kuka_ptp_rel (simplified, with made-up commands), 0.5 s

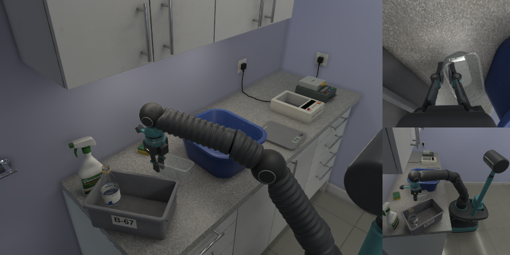R joints -29 28 50 -8 100 27, 604 266 65, 9 -11 -99, 1 -99 11, 9. Torso joints 147. Camera -82 766 760, 61 -59 -53, -70 -72 0

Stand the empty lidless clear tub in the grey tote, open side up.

PTP_REL {A1 -2.05, A2 0.54, A3 -2.99, A4 -1.95, A5 2.28, A6 -2.91}
GRIP(0.5)
